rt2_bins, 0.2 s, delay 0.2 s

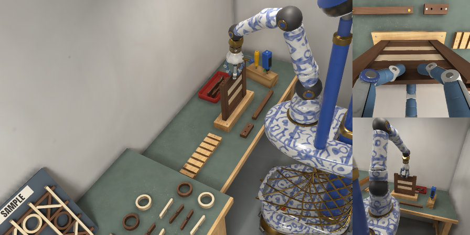R 454 -56 278, 7 3 -100, 50 86 6, 25, tips 0 -21 147, 18 11 147, -18 10 147. Base. Camera -239 1208 1395, 49 -53 -69, -82 -55 -15

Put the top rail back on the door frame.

0 125 126 145 128 128 128 213 128 128 128 128 128 128 128 128 128 128 128 128
